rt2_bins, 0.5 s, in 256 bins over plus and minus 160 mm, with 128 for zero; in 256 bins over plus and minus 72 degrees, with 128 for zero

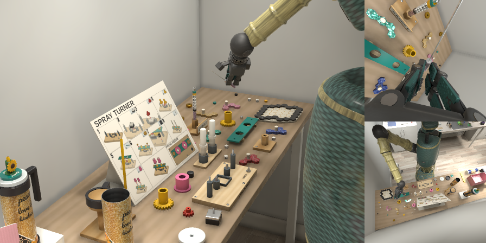R 831 -188 220, 56 -28 -78, 66 -43 62, 12. Base. Camera -673 1050 926, 76 -50 -41, -56 -83 -3

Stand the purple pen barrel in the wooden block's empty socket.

0 38 94 129 175 124 89 254 128 128 128
